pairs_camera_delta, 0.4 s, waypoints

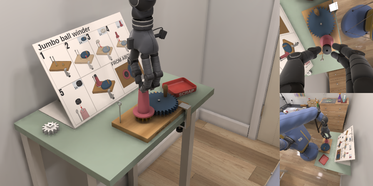R 10 -35 1020, 1 86 51, 52 43 -74, 32, tips 0 -28 177, 15 27 178, -15 26 178. Base. Camera 651, -1 -86 -51

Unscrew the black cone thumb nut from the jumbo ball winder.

position x=+1 y=+0 z=+1 rotation rx=+0.6 ry=+39.3 rz=+23.4 grip=+1 thumb thumb_x=+0 thumb_y=+1 thumb_z=+0 index index_x=+0 index_y=+0 index_z=+0 middle middle_x=+0 middle_y=+0 middle_z=+0 | base forward=+0 left=+0 turn_left=+0.0
